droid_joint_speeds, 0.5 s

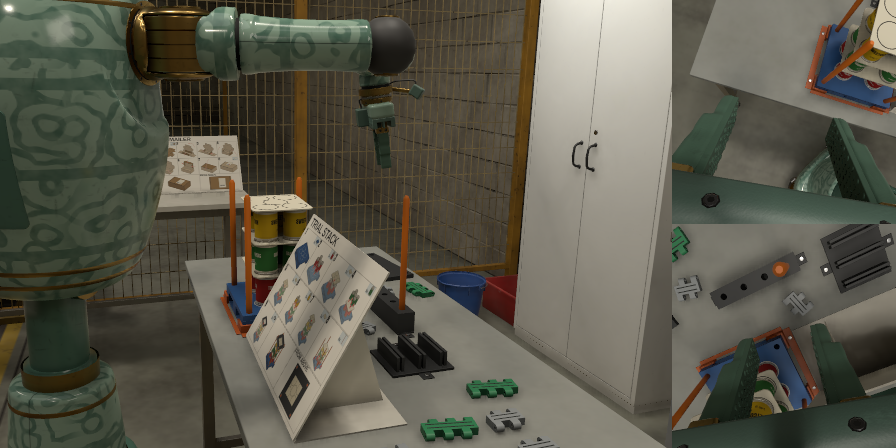R joints 93 73 -95 94 115 -106 -55, 435 -485 380, 5 -14 -99, -94 -34 0, 40. L joints 90 42 -79 97 112 -79 -155, 531 121 481, 34 -45 -83, -80 -60 0, 66. Torso joints 566. Base. Camera -891 -700 563, 95 23 -23, 23 -97 1

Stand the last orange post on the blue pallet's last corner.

[-0.07, -0.08, -0.07, -0.52, -0.06, 0.23, -0.33, 0.64, 0.00, 0.00, 0.00, 0.00, 0.00, 0.00, 0.00, 0.40, 0.002, 0.000, 0.000, 0.000]
